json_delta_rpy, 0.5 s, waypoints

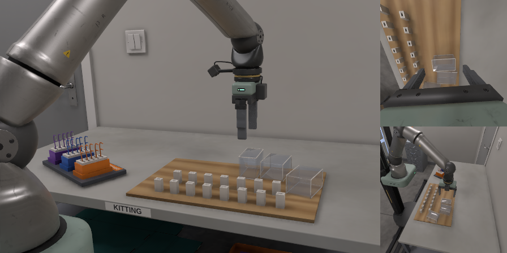R 557 -235 125, 0 0 -100, 100 4 0, 96. Base. Camera -342 -499 359, 88 41 -23, 41 -91 -5

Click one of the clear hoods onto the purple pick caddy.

{"arm": {"position": {"x": -0.3, "y": -9.8, "z": -50.0}, "rotation": {"roll": -0.1, "pitch": -0.2, "yaw": -1.1}}, "base": {"forward": 0.0, "left": 0.1, "turn_left": 0.0}}
